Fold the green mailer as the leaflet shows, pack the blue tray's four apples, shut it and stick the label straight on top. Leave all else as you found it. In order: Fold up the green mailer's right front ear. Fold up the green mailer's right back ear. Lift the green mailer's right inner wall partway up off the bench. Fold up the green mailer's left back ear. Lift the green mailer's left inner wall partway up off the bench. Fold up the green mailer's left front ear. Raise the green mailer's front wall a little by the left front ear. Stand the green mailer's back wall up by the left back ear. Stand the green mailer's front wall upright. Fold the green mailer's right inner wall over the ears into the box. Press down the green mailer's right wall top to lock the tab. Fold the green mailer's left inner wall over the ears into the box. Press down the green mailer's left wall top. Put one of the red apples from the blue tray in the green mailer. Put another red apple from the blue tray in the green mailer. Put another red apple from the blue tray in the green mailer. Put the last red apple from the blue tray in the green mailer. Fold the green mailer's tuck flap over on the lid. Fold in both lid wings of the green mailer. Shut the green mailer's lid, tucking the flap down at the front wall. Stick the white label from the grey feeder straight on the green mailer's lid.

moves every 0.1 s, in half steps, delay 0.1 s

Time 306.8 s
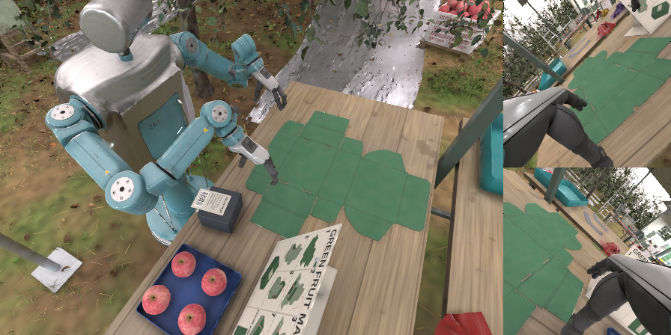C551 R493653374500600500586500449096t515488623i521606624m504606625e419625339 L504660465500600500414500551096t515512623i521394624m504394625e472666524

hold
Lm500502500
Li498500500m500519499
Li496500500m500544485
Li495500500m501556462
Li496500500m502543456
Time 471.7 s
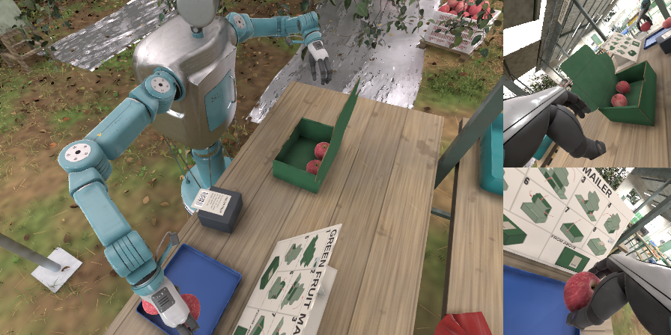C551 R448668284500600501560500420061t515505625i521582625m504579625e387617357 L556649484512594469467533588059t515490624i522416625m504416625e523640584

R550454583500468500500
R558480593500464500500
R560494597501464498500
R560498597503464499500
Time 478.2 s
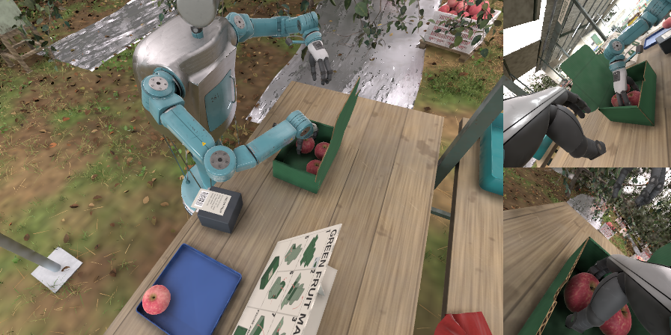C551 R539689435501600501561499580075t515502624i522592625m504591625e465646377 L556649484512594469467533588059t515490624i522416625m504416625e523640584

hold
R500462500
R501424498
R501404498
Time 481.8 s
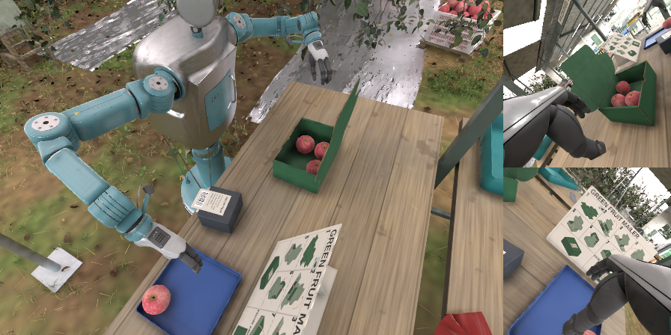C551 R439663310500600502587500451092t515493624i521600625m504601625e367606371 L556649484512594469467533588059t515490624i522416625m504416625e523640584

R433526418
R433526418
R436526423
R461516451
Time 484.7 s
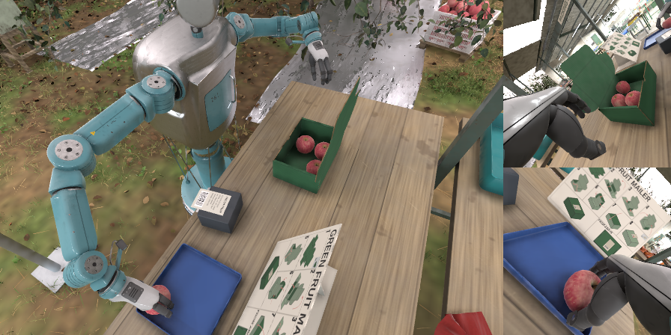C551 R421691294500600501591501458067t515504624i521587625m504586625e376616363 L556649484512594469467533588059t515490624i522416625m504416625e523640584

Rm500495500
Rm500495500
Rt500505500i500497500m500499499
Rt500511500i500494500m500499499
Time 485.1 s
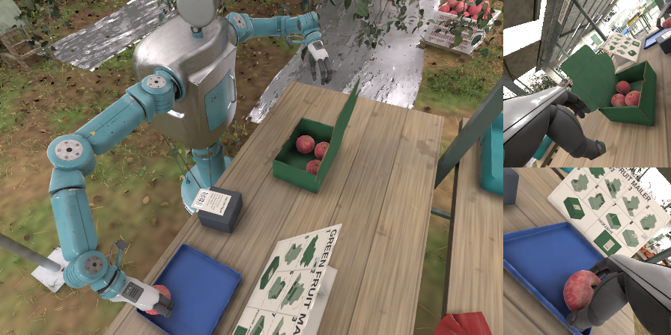C551 R421691294500600501591501458067t515504624i521588625m504582626e376616363 L556649484512594469467533588059t515490624i522416625m504416625e523640584

Rt501516500i500491500m500498499
Rm500496500
Rt501516500i500491500m500494500
hold
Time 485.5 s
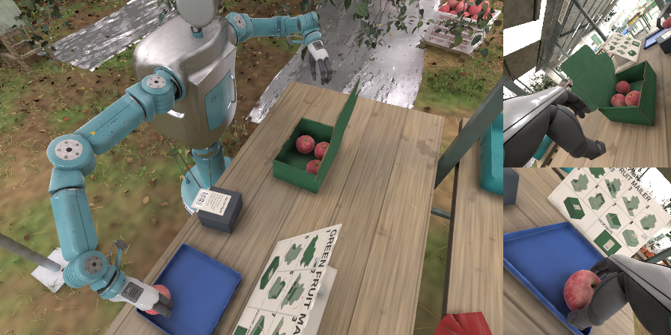C551 R421691294500600501591501458063t515507624i521585625m504583625e376616363 L556649484512594469467533588059t515490624i522416625m504416625e523640584

hold
R503456499
R503412499
R502386504498498499500
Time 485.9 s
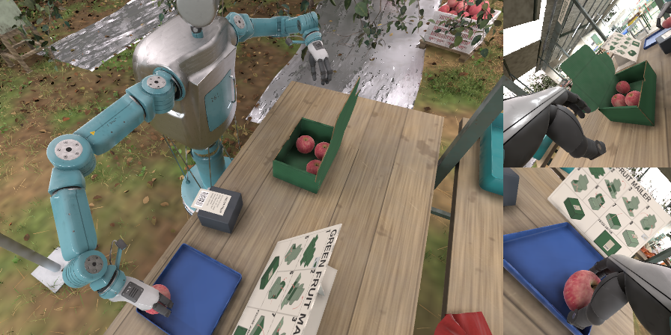C551 R421685294500600501591501459062t515507625i522585626m504582626e374614364 L556649484512594469467533588059t515490624i522416625m504416625e523640584

R509388511499496497500e478488514
R527404528501490498500e482488516
R547424549500482500500e487486513
R563454567500476500500e489490509
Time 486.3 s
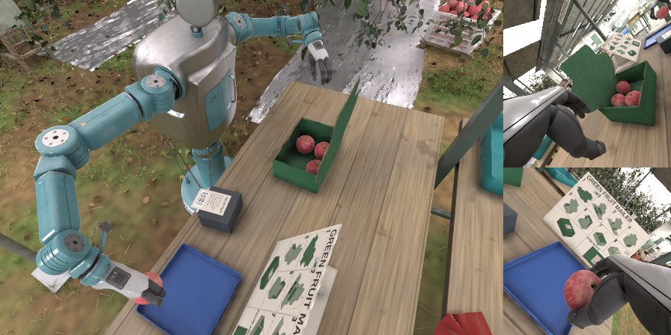C551 R423666296501600501592500462062t515507625i522585626m504582626e371612367 L556649484512594469467533588059t515490624i522416625m504416625e523640584

R572476576501472498500
R574490580501472498500
R576496581500472500500
R576498581500470500500
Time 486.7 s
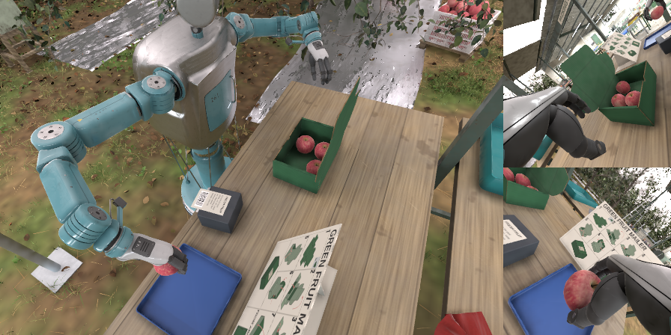C551 R440659314500600501598500482062t515507625i522585626m504582626e369610368 L556649484512594469467533588059t515490624i522416625m504416625e523640584

R575498582501470498500
R575498582501472498500
R576498581501472498500
R576496581501470498500
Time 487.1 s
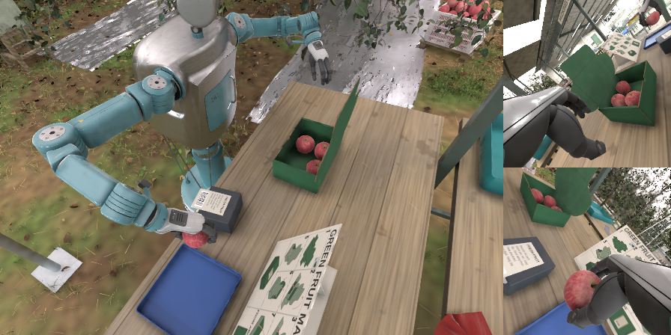C551 R453659329500600500600500501062t515507625i522585626m504582626e371610367 L556649484512594469467533588059t515490624i522416625m504416625e523640584

R576498581503470499500
R575498582502472501500
R575498582500472500500
R576496581501470498500
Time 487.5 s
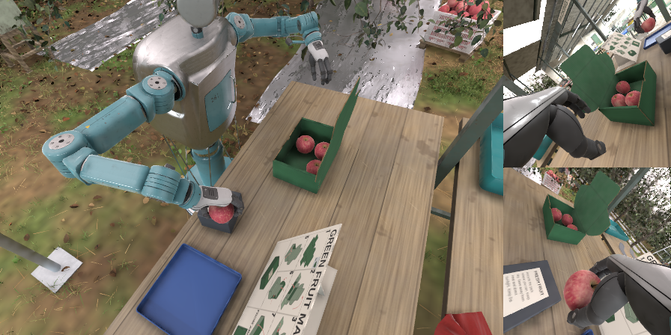C551 R471659348499600501597500524062t515507625i522585626m504582626e382614360 L556649484512594469467533588059t515490624i522416625m504416625e523640584

R576496581501470498500
R576498581501472498500
R573496581501472498500
R574496580501472498500e591518480
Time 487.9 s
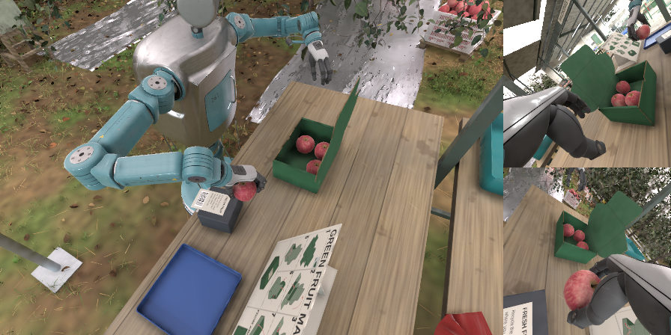C551 R485658363500600501591500542062t515507625i522585626m504582626e394618355 L556649484512594469467533588059t515490624i522416625m504416625e523640584

R576496581500472500500e598514484
R576498581498472499500
R575498582500470500500
R575498582501472498500
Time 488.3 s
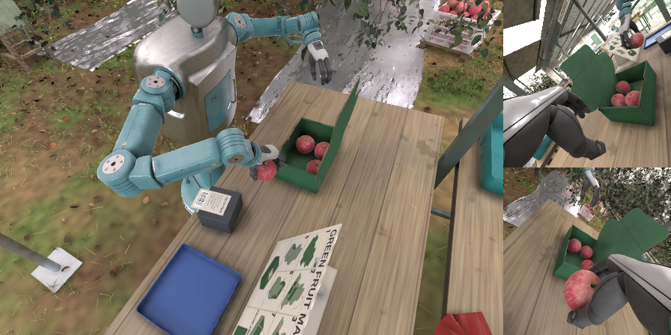C551 R503658382500600501579500562062t515507625i522585626m504582626e420623352 L556649484512594469467533588059t515490624i522416625m504416625e523640584

R575498582501472498500
R572500583501474498500
R569502583500478500500e599502529
R564510587498486499500e588500534
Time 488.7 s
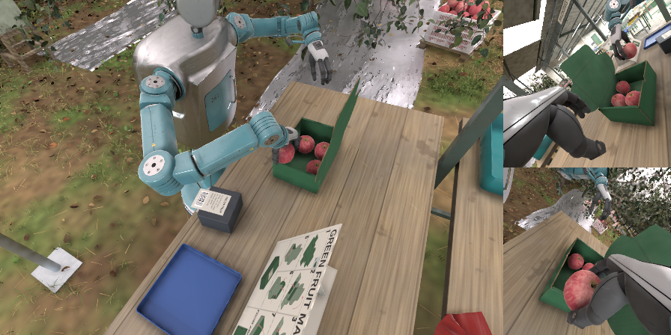C551 R516658397500600501566499575062t515507625i522585626m504582626e437626355 L556649484512594469467533588059t515490624i522416625m504416625e523640584

R556514584499492497500e576504535
R532512556
R511504520
hold
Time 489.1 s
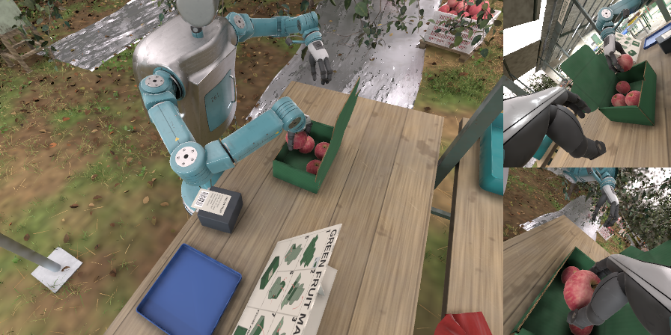C551 R528660414500600501561499579062t515507625i522585626m504582626e453626361 L556649484512594469467533588059t515490624i522416625m504416625e523640584

R498498499
hold
hold
R500530500
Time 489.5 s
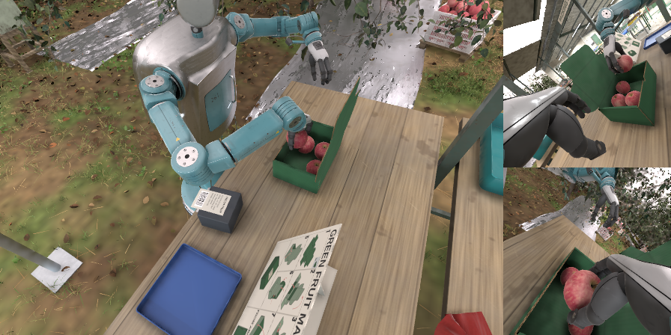C551 R528660414501600501561499579062t515507625i522585626m504582626e452626361 L556649484512594469467533588059t515490624i522416625m504416625e523640584

R500562500
R500578500
R500574500
R499574502
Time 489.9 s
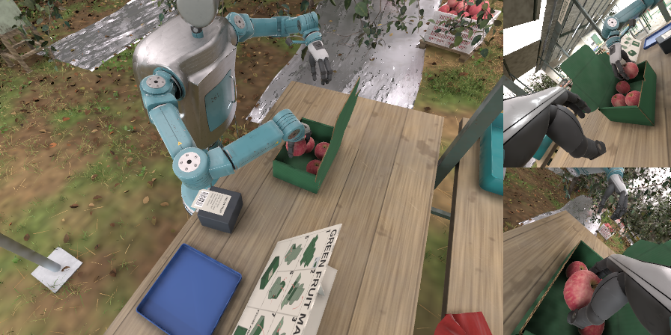C551 R528674414500600501561499579062t515507625i522585626m504582626e451633362 L556649484512594469467533588059t515490624i522416625m504416625e523640584

R501572503
R502556501e499518504
R500536500t500514499i498491499m501495499
R500524500
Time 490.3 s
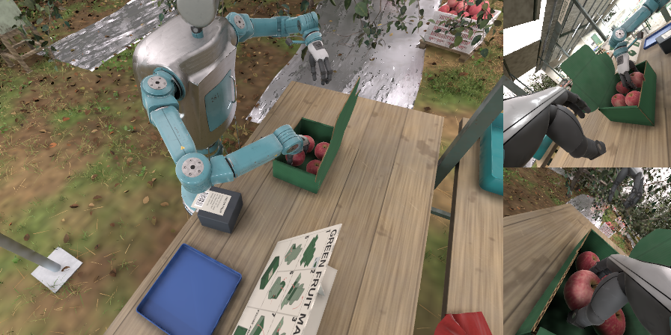C551 R528686414500600501561499579062t515507625i521585625m504582626e450638363 L556649484512594469467533588059t515490624i522416625m504416625e523640584

R500522500t500511500i499493500m501496500
R500516500t500504500i501498500m500499500
Rt500499500i501501500m500501500
Ri501501500m500501500
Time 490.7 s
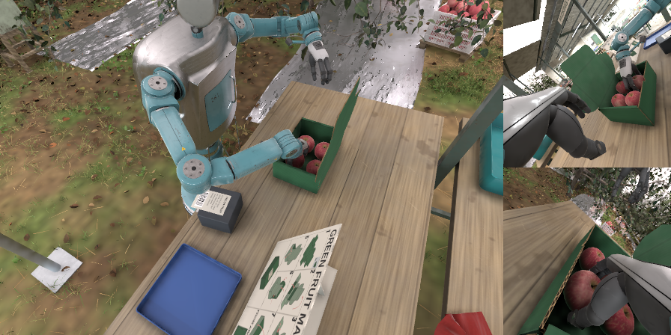C551 R528690414501600501561499579064t515506624i522586625m504583626e450640363 L556649484512594469467533588059t515490624i522416625m504416625e523640584

Rt500499500i500502500m500502500
Rt500498500i500503500m500503500
Rt500495500i500506500m500507500
Rt500494500i499506500m500509500
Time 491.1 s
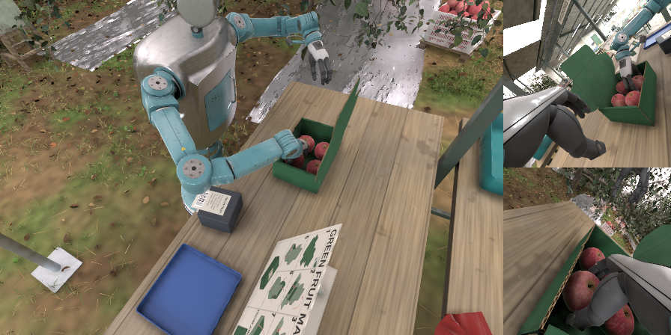C551 R528690414501600501561499579069t515504624i522589625m504586626e450640363 L556649484512594469467533588059t515490624i522416625m504416625e523640584

Rt500497500i499503500
Rm500503500
Rt500501500
hold
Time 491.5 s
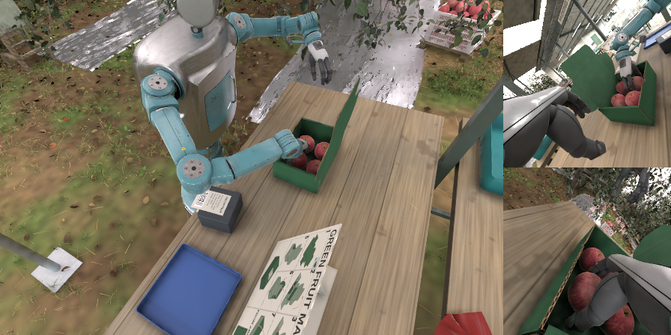C551 R528690414501600501561499579079t515500624i521593625m504593626e450639363 L556649484512594469467533588059t515490624i522416625m504416625e523640584

hold
R500498500
hold
hold
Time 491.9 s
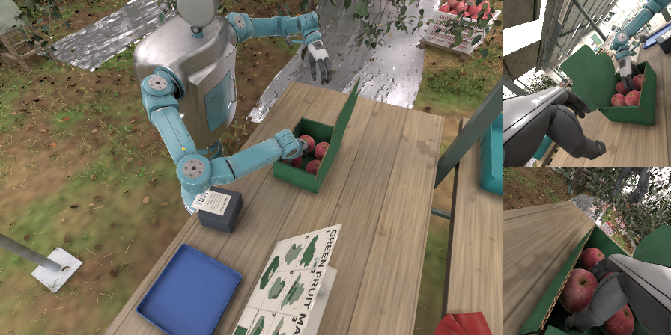C551 R528689414501600501561499579078t515500624i521593625m504593626e450639363 L556649484512594469467533588059t515490624i522416625m504416625e523640584

hold
R500462500 L501492488497484498500
R500422500 L500484476492466494500
R498404499 L499486470490456493500
